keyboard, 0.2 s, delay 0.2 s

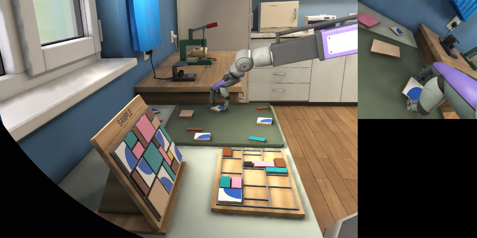R 151 405 1279, 0 100 0, -67 0 74, 47, tips 16 17 122, 24 80 124, 6 78 123, -8 30 72, -16 31 63. Base. Camera 1205, -1 33 94, 100 4 0

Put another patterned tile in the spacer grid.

> r7 x15 index -1 -1 0 middle 0 -1 -1 ring 0 -1 -2 little 0 0 -1
